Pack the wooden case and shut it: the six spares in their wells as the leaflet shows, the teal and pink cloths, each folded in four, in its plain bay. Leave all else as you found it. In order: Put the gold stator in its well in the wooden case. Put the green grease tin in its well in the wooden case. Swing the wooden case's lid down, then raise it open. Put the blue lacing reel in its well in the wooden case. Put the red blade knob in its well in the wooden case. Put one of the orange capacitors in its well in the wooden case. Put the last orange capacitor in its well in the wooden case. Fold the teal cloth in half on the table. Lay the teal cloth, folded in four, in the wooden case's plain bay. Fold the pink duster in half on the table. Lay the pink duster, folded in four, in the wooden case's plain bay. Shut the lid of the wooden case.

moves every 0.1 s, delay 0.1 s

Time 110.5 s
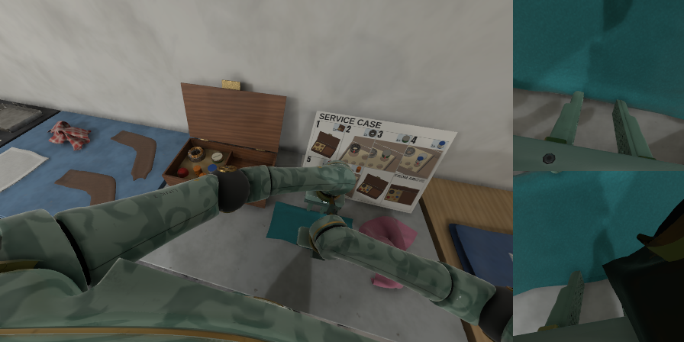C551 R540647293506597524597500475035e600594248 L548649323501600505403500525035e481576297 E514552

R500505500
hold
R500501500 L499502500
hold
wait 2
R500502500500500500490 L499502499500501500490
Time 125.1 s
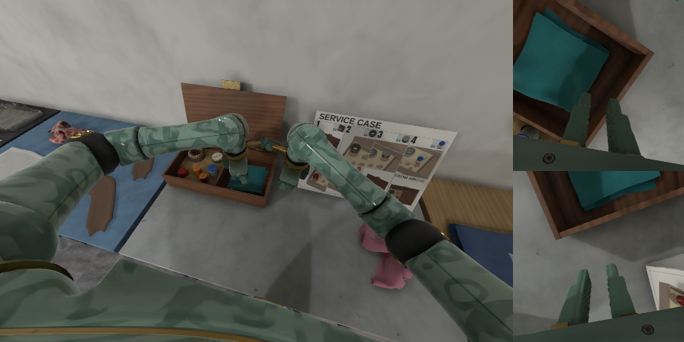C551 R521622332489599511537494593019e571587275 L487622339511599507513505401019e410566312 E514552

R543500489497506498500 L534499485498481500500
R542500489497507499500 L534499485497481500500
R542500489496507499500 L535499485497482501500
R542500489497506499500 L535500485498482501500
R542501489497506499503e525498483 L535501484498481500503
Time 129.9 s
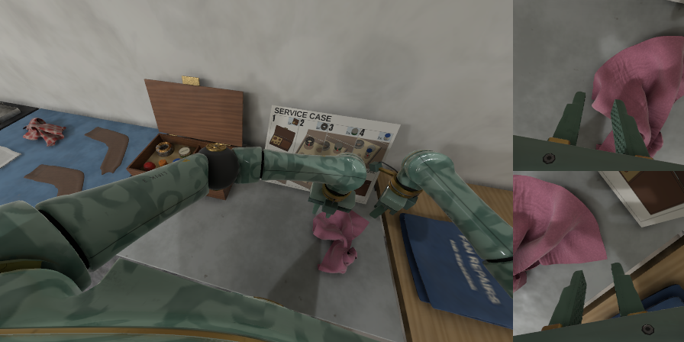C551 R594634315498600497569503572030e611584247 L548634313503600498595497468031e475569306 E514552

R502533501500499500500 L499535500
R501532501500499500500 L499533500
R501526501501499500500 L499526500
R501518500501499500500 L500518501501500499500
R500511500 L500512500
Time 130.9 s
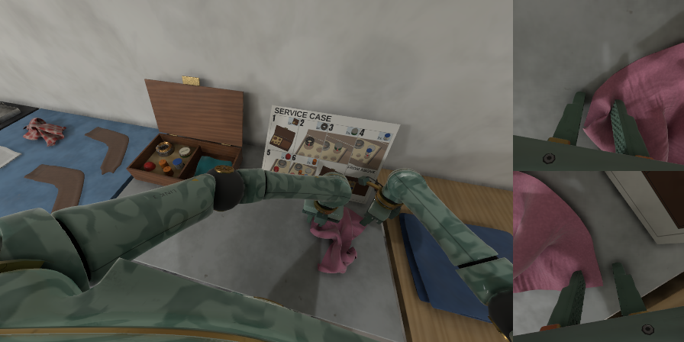C551 R595651316498600498567503574032e605590246 L548652314504600499595496468031e478577300 E514552

hold
R500501500
R500501501500501500489 L500502500500500500490
hold
R500501500500500500489 L499502500500500501490
L499502500500501501500
R500501499500500500494 L499502500500501501494
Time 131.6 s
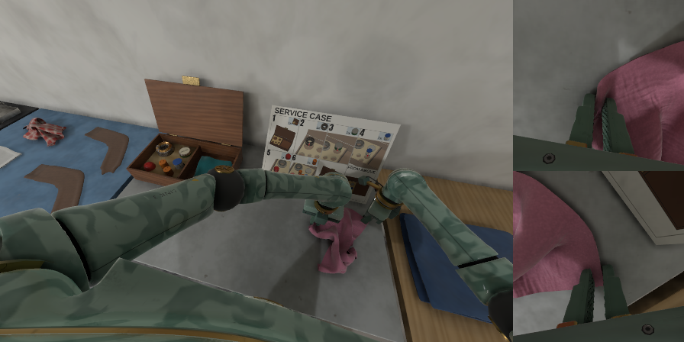C551 R595651316498600498568503573012e605590246 L548652314504600499595496468011e478577299 E514552

R500501499500501500494 L498502500500500500494
L499502500500500500500
hold
R500501499 L499500500500501501500
R500493499499500500490 L499492500
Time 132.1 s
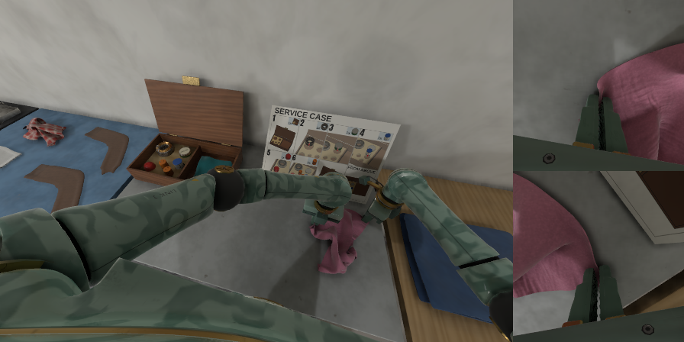C551 R595651316498600498568503573005e605590246 L548652314504600499594496467004e478577299 E514552

R499482499 L498481500500501500500
R495472497499499501500 L494471499500505499500
R489465494500497502500 L489465497500509498500
R484461491499495503500 L483461495499514498500
R481458490499494503500 L479458494499518498500
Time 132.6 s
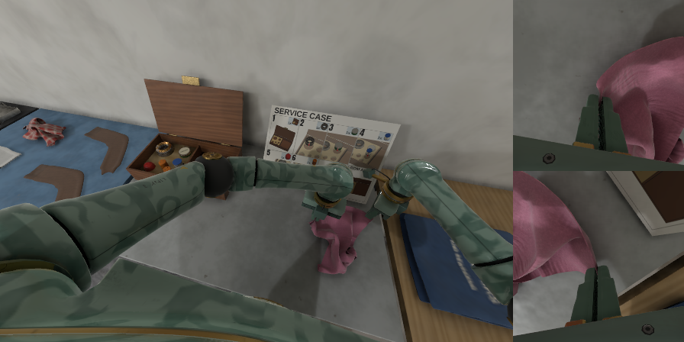C551 R590636313496600497565505576001e610585246 L543637312506600498589494455004e469573308 E514552

R479457489499494503500 L477457494498519497500
R478458488498494504500e511483504 L477458493498519497500
R477460487498493504500 L476460493498519498500
R476462487498493504500 L475462493498519498500
R475464486499493503500 L473464492498520498500
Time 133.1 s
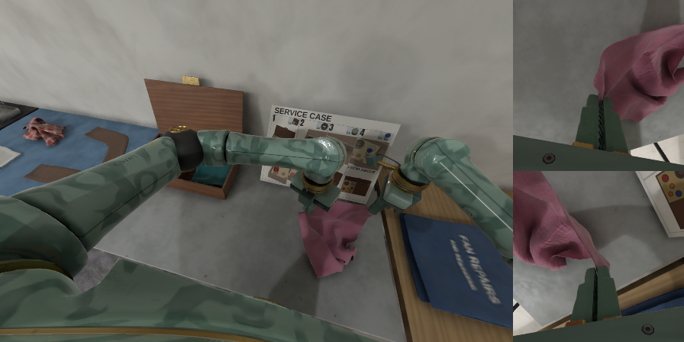C551 R580617308491599495556509582001e615578247 L533617309510599494571489430004e457565316 E514552

R473466485499493503500 L472467491498519497500
R472469484498493504500 L470470491498519497500
R470471483498493504500 L468472491498520498500
R468473482498493504500 L467475490498520498500
R467475481499494504500e497490513 L466477490498519497500
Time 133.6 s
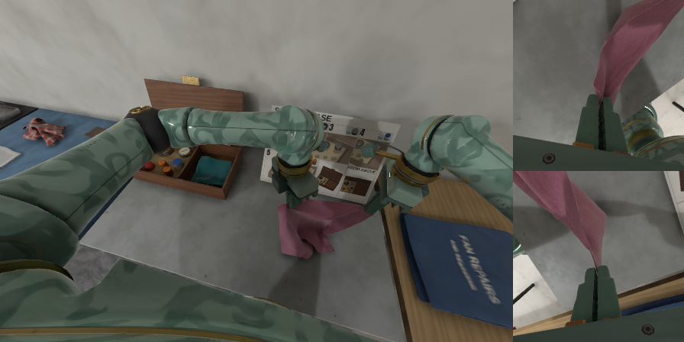C551 R565601299486599492545514588001e619567252 L517600304513598488541484410004e441557320 E514552

R466476481499494504500 L465477490498519497500
R466477481499493504500 L464477489498520498500
R466477482498493503500 L464477489498520498500
R467477481498493503500 L465478490498519498500
R467476481499493504500 L465478490498519497500e470492494
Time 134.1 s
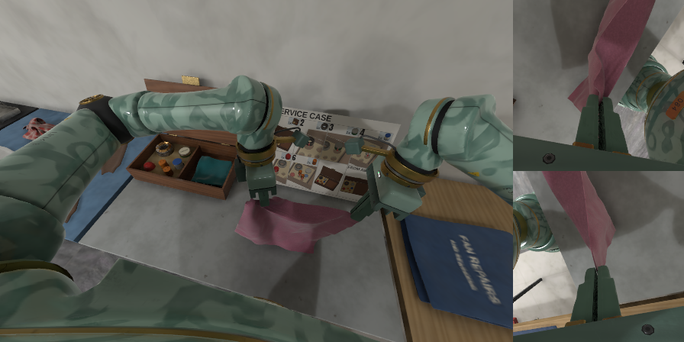C551 R548589289482598488534518592001e616561260 L499588298514597482507481402004e424552321 E514552

R467477482499493504500 L465478490498519497500e470493493
R472481485499494503500 L470481491498517498500e475492494
R479485488499496502500 L477485493499513499500e482492495
R489492493 L488491496499507500500
R496497497 L496497498
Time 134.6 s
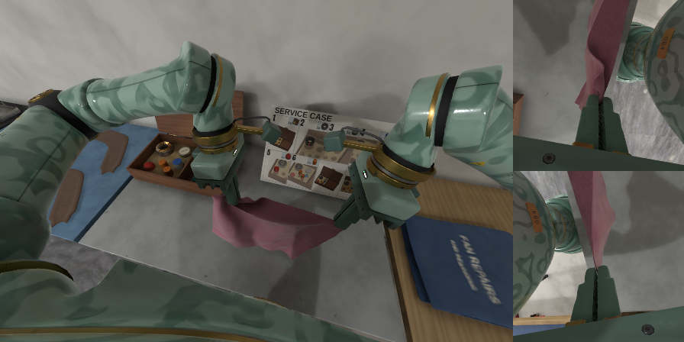C551 R534579281479596484523521595001e609554271 L484579294512596476478479405004e409547317 E514552

hold
hold
hold
hold
hold
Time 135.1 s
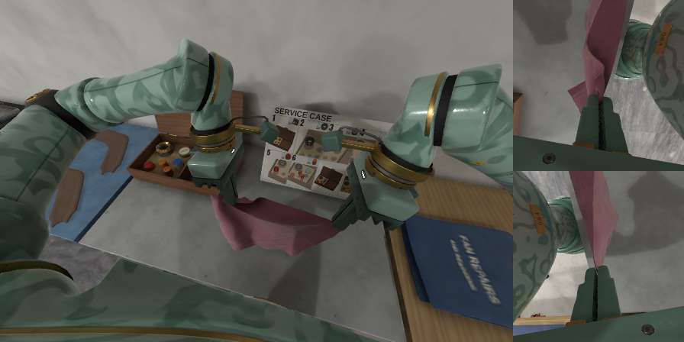C551 R534579281478596484523521595001e609554271 L484579294512596476478479405004e409547317 E514552

L500500499
hold
hold
hold
hold
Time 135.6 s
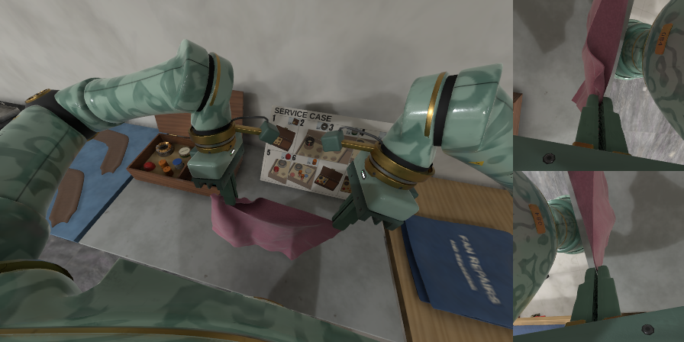C551 R534579281478596484523521595001e609554271 L484579294512596476478479405004e409547317 E514552

hold
hold
hold
hold
R501505500500499501500 L499505501
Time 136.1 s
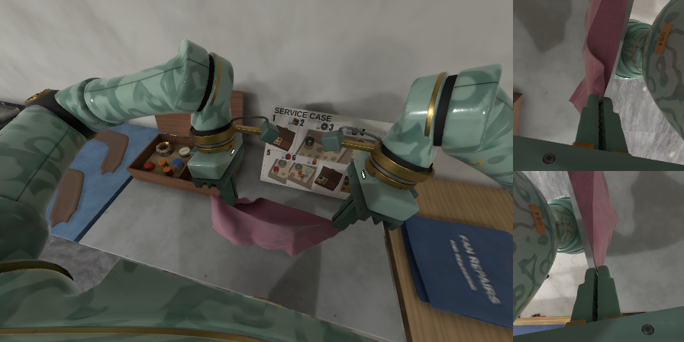C551 R534579281478596484523521595001e609554271 L484579294512596476478479405004e409547317 E514552

R502512502 L499512503
R504522509e498523493 L501522509500501499500
R506531516499500500500e496529492 L503530517
R508536525e493531492 L505535527
R510537534499499500500e490529494 L508536536499500500500
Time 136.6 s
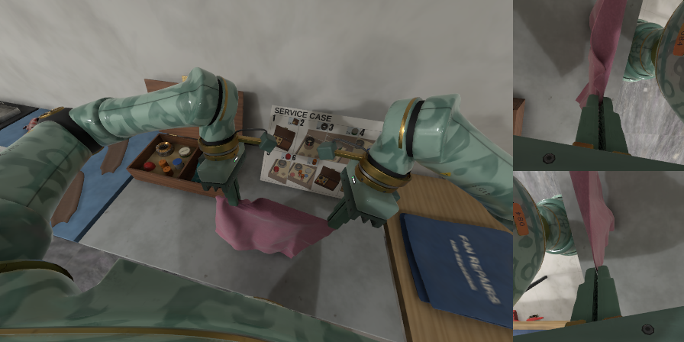C551 R536589286477596483522523595001e609563268 L484589299512596475477478405004e408555315 E514552

R511536540e486526498 L510535541
R511534543e483523501 L512533543
R511532545e479521504 L512531545
R511531546503500499500e475520506 L513531547503500500500
R511531547504500499500 L513531547
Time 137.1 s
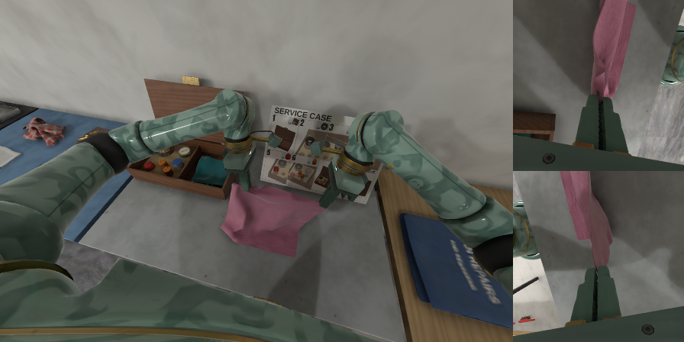C551 R541608309477596481522524595001e601576268 L489608322512596474477477406004e415567313 E514552

R510530545504500499500 L513529546504500499500
R509526541504500499500 L511526541504500499500
R508522535504500499500 L510521535504500499500
R505515524 L507514525
R503508514e486504504 L504508515
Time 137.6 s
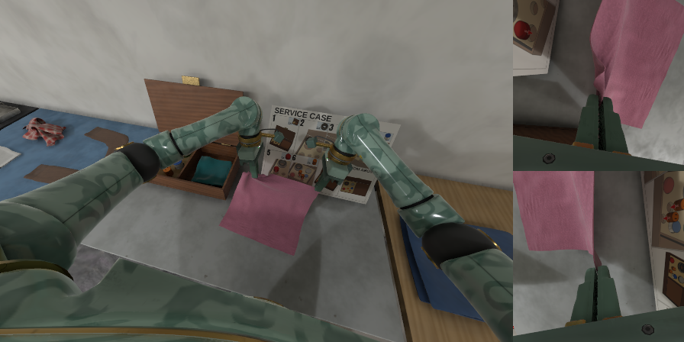C551 R546622330478597485522519596001e586583272 L494622343513597478476481405004e428574313 E514552

R501502507 L502503506
hold
L501499500
hold
L500499500501500500500
hold
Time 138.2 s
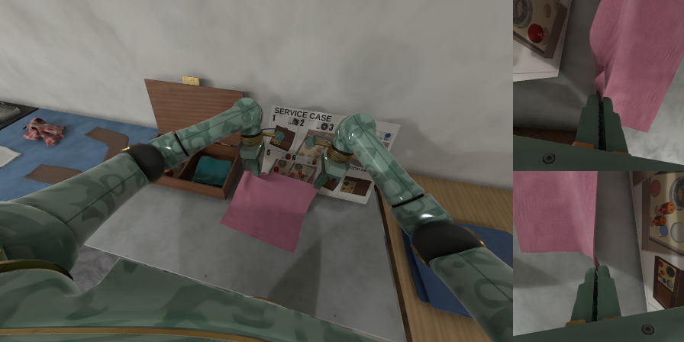C551 R547624333479597487523518596001e582584273 L495624346513597479476482404004e431575313 E514552

hold
hold
hold
R495498492503501499500 L497500495503501499500
R490497484506502498500 L492502490506502498500
R483496472510503497500 L487504484509502496500
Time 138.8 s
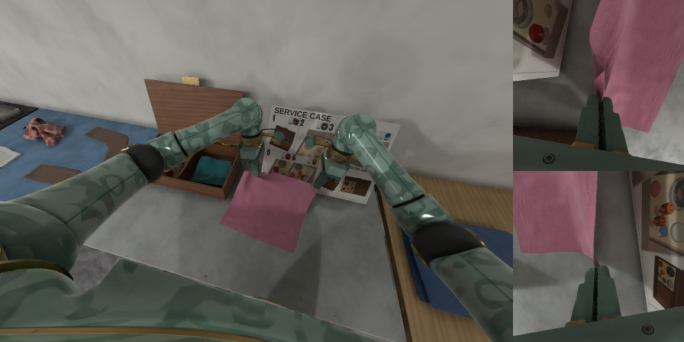C551 R546623331479597489523516596001e583585272 L495624345513597481476485404004e430576312 E514552

R478495465513504496500 L484506480512503496500e466518481
R477500463514505496500e508523469 L483509477514505495500
R480506465513505496500e501523470 L486510477513505495500
R486508474510504496500 L490510481510504496500
R492508482508503497500 L494508486508504497500
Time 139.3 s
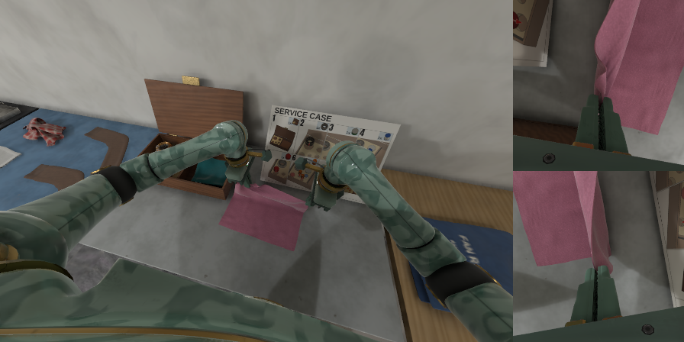C551 R536623315486598513531492595001e588595258 L487628336519598502469508405004e413584303 E514552

R495510487506503498500 L496508489506504498500
R494513486507503497500 L496510488506503497500
R492520481509504496500 L494516484509503496500
R491526477511504495500 L493521481511505495500
R491529476512504495500 L493523480511505495500
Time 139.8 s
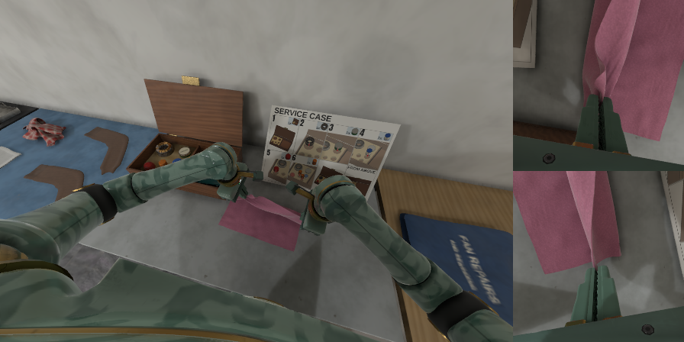C551 R532630306493596527537477590001e587603246 L484634328525596515464523410004e404589293 E514552

R492530478511504495500 L494523482510504495500
R494528482510503496500 L495522486509503495500
R496523487509502496500 L496518489508502496500
R497519490507501496500 L497515492507501497500
R497515493506501497500 L498512494506501497500
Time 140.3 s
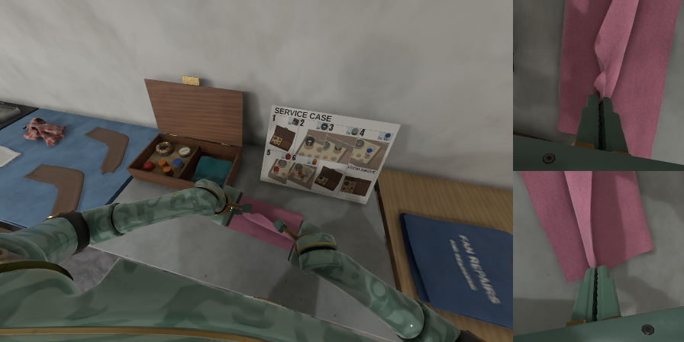C551 R529645295502589545539458582001e587608232 L481646320534589530461542418004e395594279 E514552

R499508497
R500502499 L499502499
L500500500
R500500500
hold
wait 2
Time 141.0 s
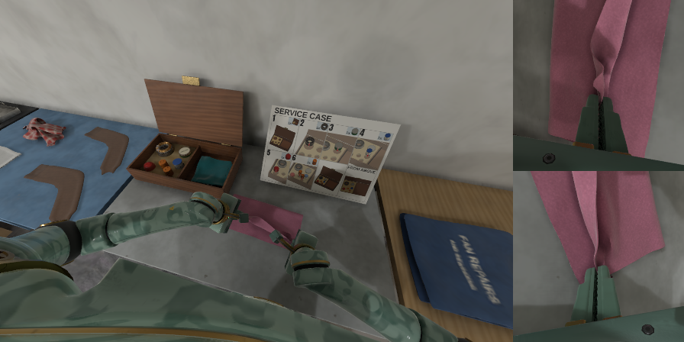C551 R528649294505587549539453579001e587608230 L481649319536587534461547421004e393594275 E514552

R500500500500500500514 L500499500501500500513
hold
hold
R500501499
hold
hold
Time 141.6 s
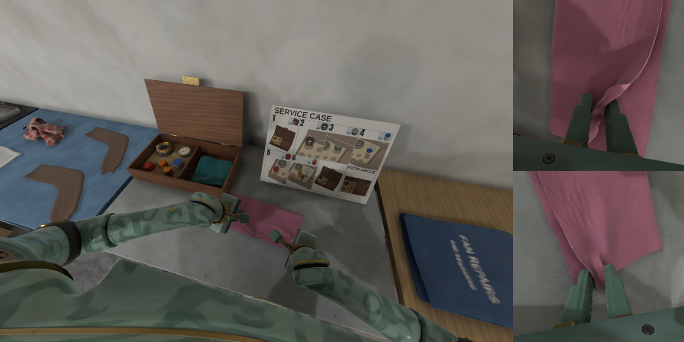C551 R528649294505587550539453579015e587608230 L481649319536587535461548421017e393594275 E514552

hold
hold
R500501499
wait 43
R500501498 L500500499
R498499494 L497498494
R495496489 L494494489499500500500
R495491488496500502500 L492490489496500502500
R497487491492500504503 L493487493492500504503
R500486496489501505500 L496486499489500506500
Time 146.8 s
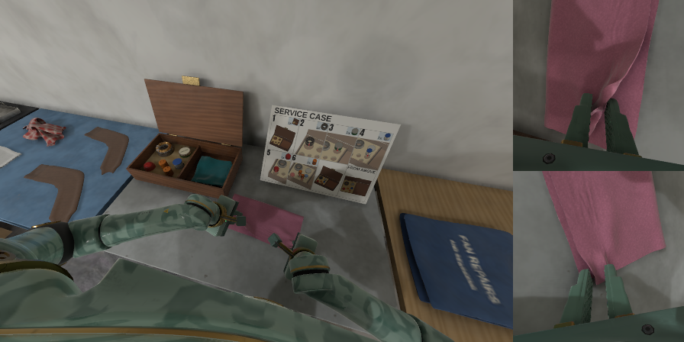C551 R527646290503589546540457581015e585609228 L478646315535588531460544419017e391592276 E514552

R502485500487501506504 L498485502487500507500
R503485501487500506500 L499485502488500507500
R502486501489500506500 L499487502489500506500
R501492500 L500493501
R500497500498500501500 L500497501498501501500
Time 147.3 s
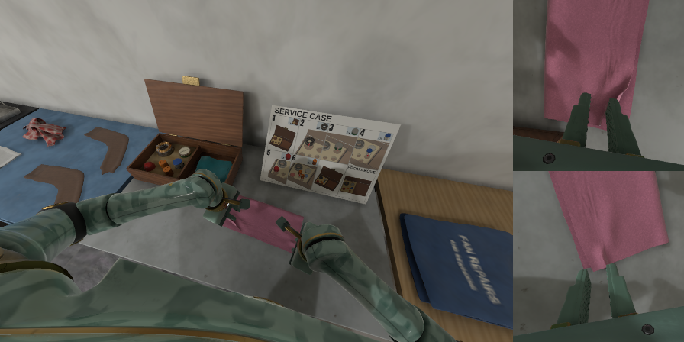C551 R528639289495596528543477587019e582610230 L477639315526596513457524413020e395590285 E514552

hold
L500499500
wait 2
R501500500
L501501500
hold
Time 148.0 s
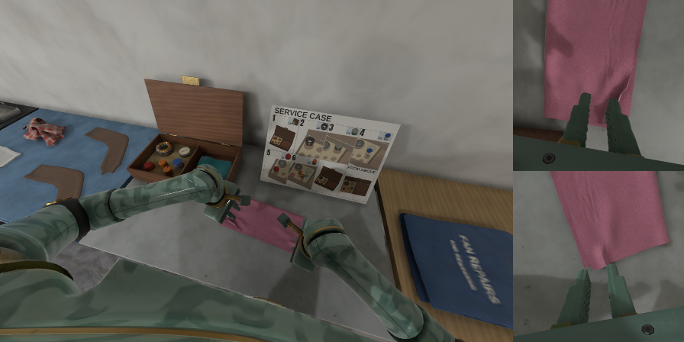C551 R528639289494596526543479588019e582610231 L477638315525596511456522413020e395589286 E514552

L500500500
R500500499
hold
L501500501498497501496
R500500500 L504502503494493503500
L506504505491490504495
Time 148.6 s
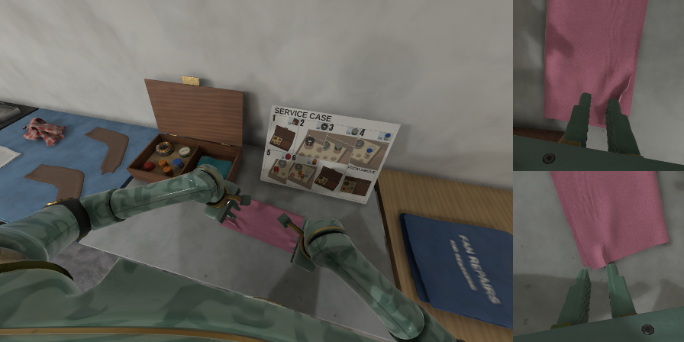C551 R528639289494596526544479588019e582610230 L478639316524597510459519411016e398590287 E514552

L506504506490488504500
L505509505490489504500
L503518504491491503500
L498522500495494500500
L490521494500497496500
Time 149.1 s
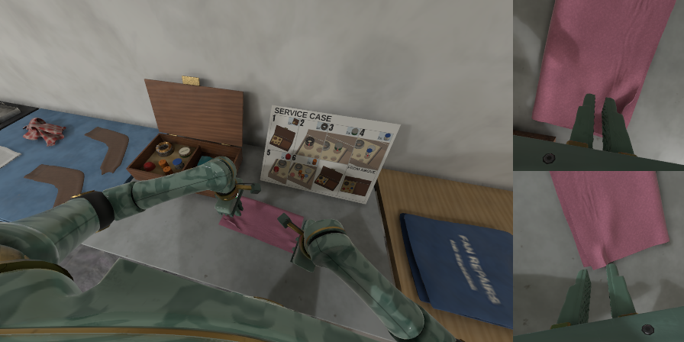C551 R528639289494596526544479588019e582610230 L480645318518598496476501403010e404592290 E514552

L483514489504499493503
L477506487505500490500
L473501486505500491495
L472499484503500494500e465486474
L476492486500500500508
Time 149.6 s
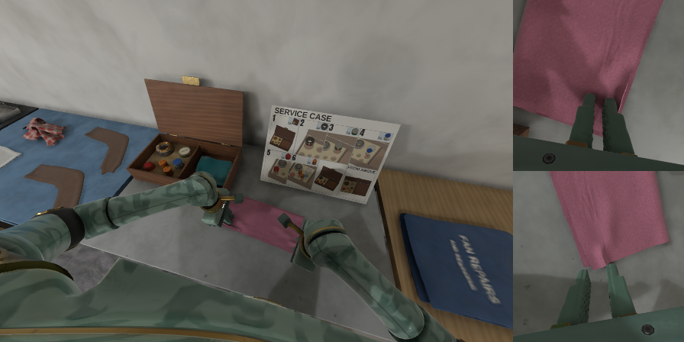C551 R528639289494596526544479588019e582610230 L469650313530595504478511403007e387588277 E514552

L482481490496500507500
L489474495495500511505
L494476498495500511500
R498499500499502500503 L501482503496503508500
R494497500498506501500 L509489509498509504500
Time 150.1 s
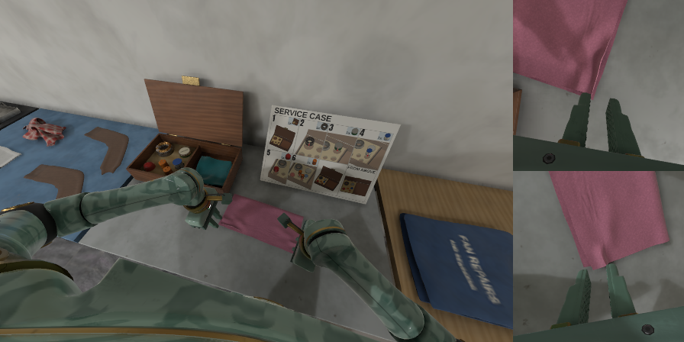C551 R528639289494596526544479588019e582610230 L462641308520598498478503403020e385583281 E514552

R491496501498510502500 L514494515499514501505
R489495502497512503500 L518495519500516501500
R488494502497513502504 L520495521501518501500
R488494502497514502500 L520494521501518501500
R488494501497514503500 L519494520500518500504
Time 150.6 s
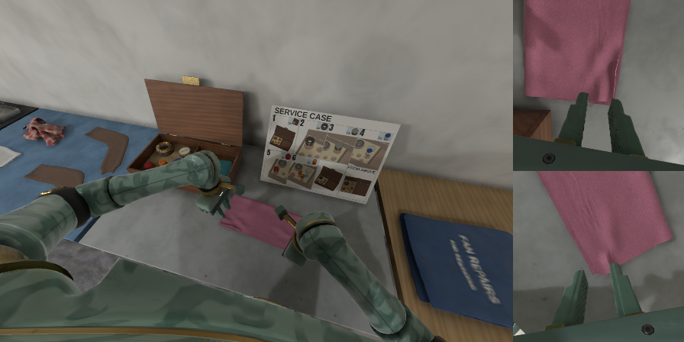C551 R523637290495597523559485579026e573613231 L470637316514599493455500411025e396585291 E514552

R488494501496513503500 L519494520501518500500
R488494502496513502505 L519495520501518501503
R487494502497513502500 L519495521501518501500
R487495502497514502500e474501500 L519495520501518500500
R488495502498514502500e475500500 L519495517501518500500
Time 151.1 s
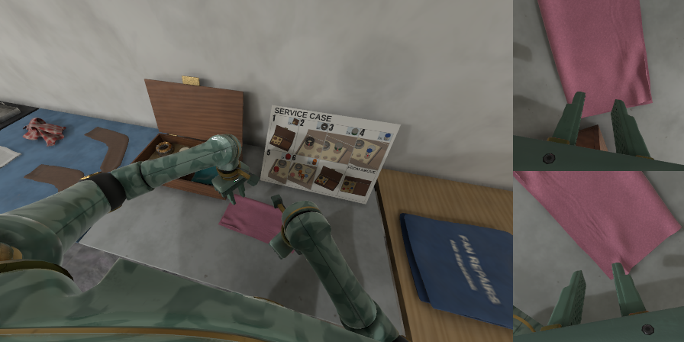C551 R517634291495598517578493563031e558615231 L480634328510599489428500431032e410585301 E514552

R491496501498510502500e489499504 L514496512501513501500
R495498500499505501500e514497514 L507498506501506500500
R500500500e534494524 L502499502500501500503
Re541490529 L500500500500500500500
R501500500500500500500e541485532
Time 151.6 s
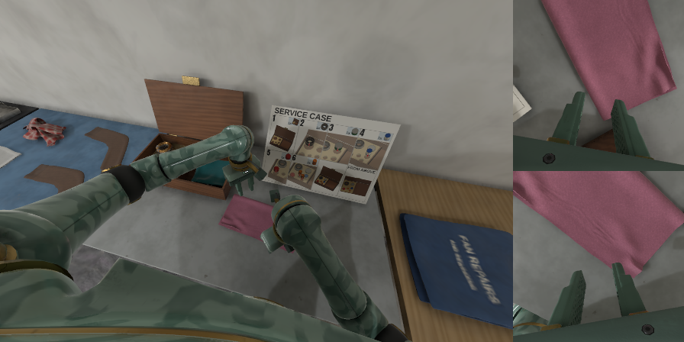C551 R513633292495599515586496550031e562612240 L486633333508599488416500446035e419584305 E514552

R501500500e538481534
R501500500e535477533
R502500500e532474533
R502500500500500500503e527472532
R497499501499505501500e515477527 L505499502500506500500
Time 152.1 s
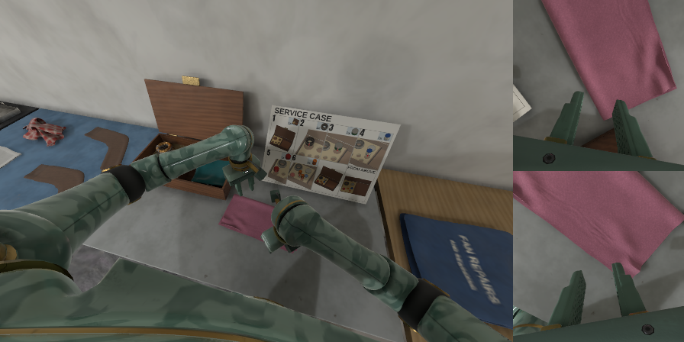C551 R513633292495599515586496550031e577603254 L486633333508599488416500446035e419584305 E514552

R491498502499511502500 L512499506501513500500
R488499503499515502500 L516500507502517500500
R487501504500516501500 L515500505502518501500e521503502
R487502505501517501500 L514501500502519501500
R487503505501517501500 L514503496502518500500
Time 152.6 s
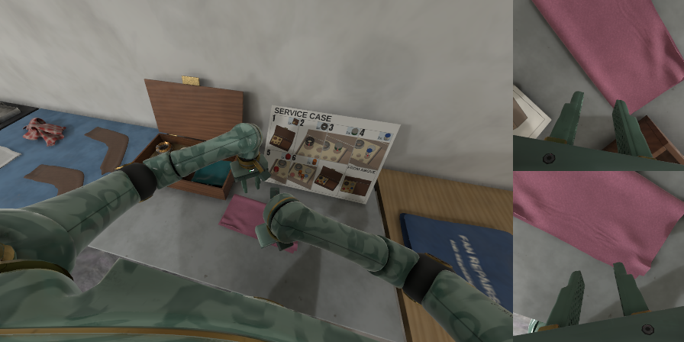C551 R509633293496599515595499532034e576597262 L491633336504599488406500466035e426584307 E514552

R487504504501517501500 L513504494503518500500
R487504505502518500500 L512505493503518500500
R487505505503518500500 L512505493502518500500
R487505505502517500500 L513505492502518500500
R488505505502518500500 L512505492503518500500
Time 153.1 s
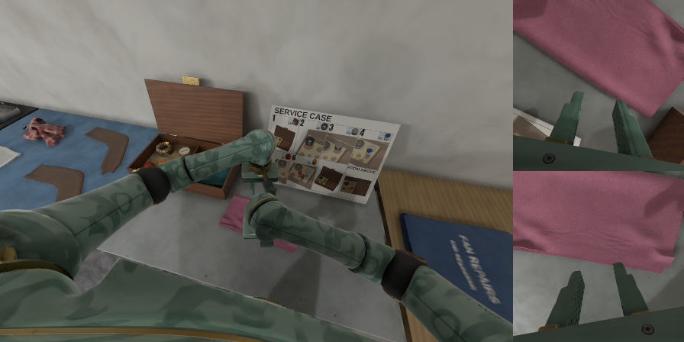C551 R502636296501598518600499500034e567599264 L498636333501600491400501499035e433586306 E514552

R488504505502518500500 L512505492503517500500
R488504504502516500500 L511504493502516500500
R489504504502514500500 L511504493501515500500
R493502502502509500500 L507503496501509500500
hold
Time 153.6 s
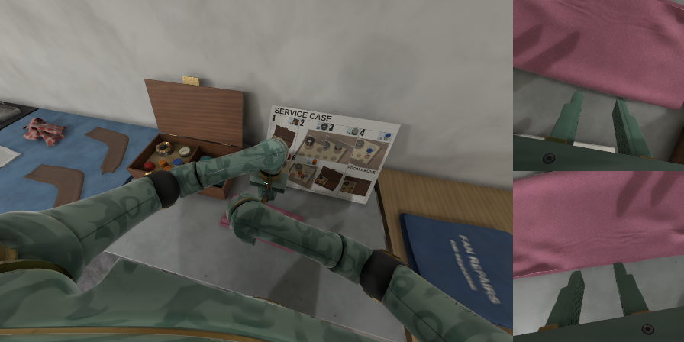C551 R495639298507598519595499469034e558600264 L505638330498600496405500530035e439588305 E514552

hold
R500500500 L500499500500500499500
R500500500
hold
hold
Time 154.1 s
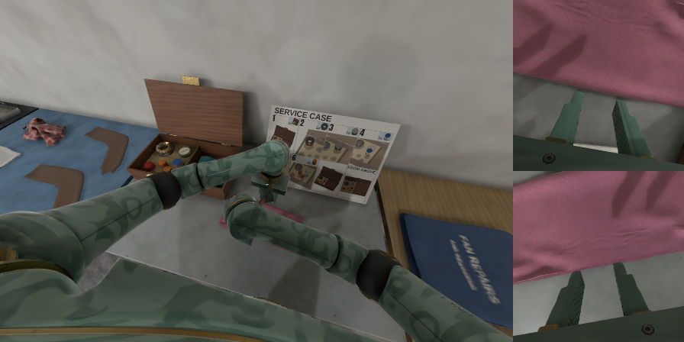C551 R495639299507598520594500467034e557600264 L505639329499600496406500533035e439589304 E514552

hold
R501508501501501500500 L500510499500501500500
R502517502502501499500 L501520498
R502523503503501499500 L502526498501501500500
R502523503503501499500 L502526498501501500500
R502518502 L501521499
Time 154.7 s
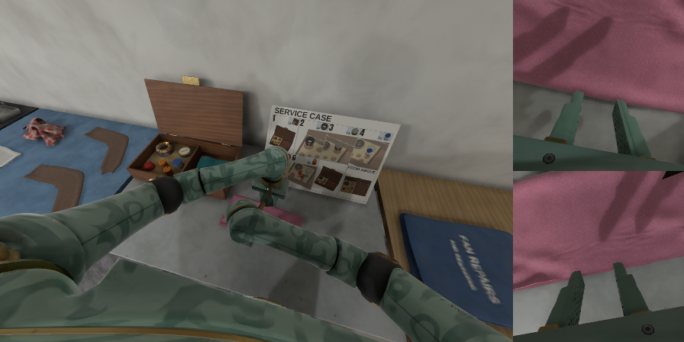C551 R495646300509597523594500465034e557601262 L506647329499600497406500534035e441592301 E514552

R501512500501500500500 L501513499
R500506500 L500506499
hold
hold
L499502500
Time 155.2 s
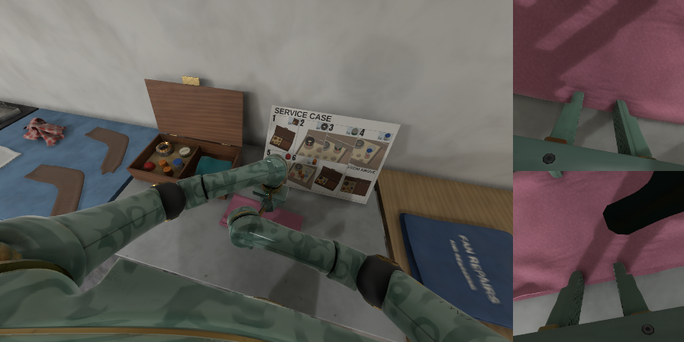C551 R496651300509597524594500465034e558601262 L506652329499600497406500535035e441593300 E514552

R500501500500500500490 L499502500500501501490
hold
R501501499500500500490 L499502500500500501490
R501501499500501500490 L499502500500500500490
R500501500500501500493 L499502500500500500490
R500501500500500500493 L499502500500500501493
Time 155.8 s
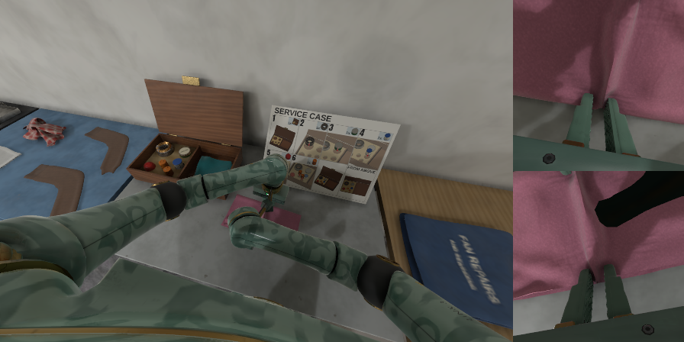C551 R496651300509597524593501464015e558602262 L506652329499600497407500535015e442593300 E514552

R500501500500500500493 L499502500500501501494
hold
R500500500500501500500 L499501500
R501494500 L499494500
R500486500 L499486500e498499501
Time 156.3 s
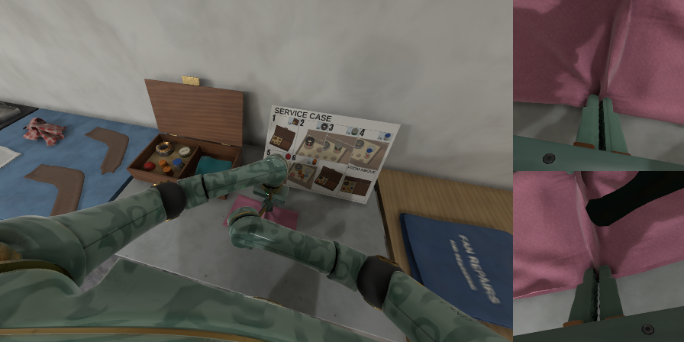C551 R496651300509597524593501464004e558602262 L506652329498600497407500536003e442593300 E514552

R499477499 L500477500
R499473499e498496505 L500474499
R500476500 L500476500
R500482500 L500482500
R500489500 L500490500
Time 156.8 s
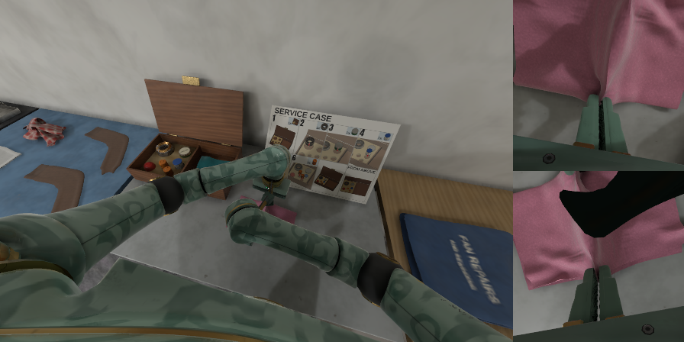C551 R496640300509597524593501463004e557601263 L506641329499600497407500536003e440590303 E514552

hold
hold
hold
R500495499499499500500 L499494500500499500500
R500488499499497500500 L498487500500498500500
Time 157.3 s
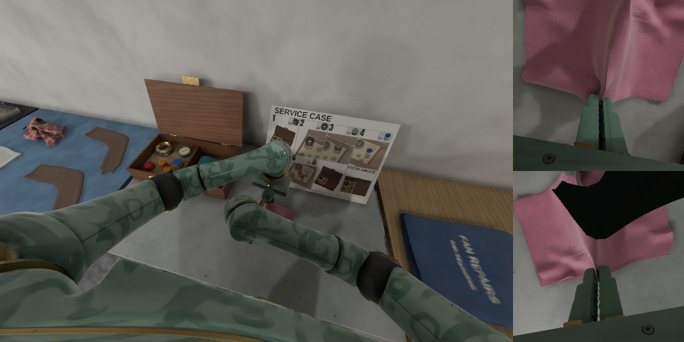C551 R496638300509597524593501463004e557600263 L506639329498600497407500536003e440589304 E514552

R500478500499495500500 L497476501499495500500
R501468500499493500500e506485519 L495467501499492500500
R503461501498490500500e515466536 L493459503499489500500
R505459503498487499500e521452544 L491456504498487500500
R507462505498484499500e520450538 L491460505498485500500
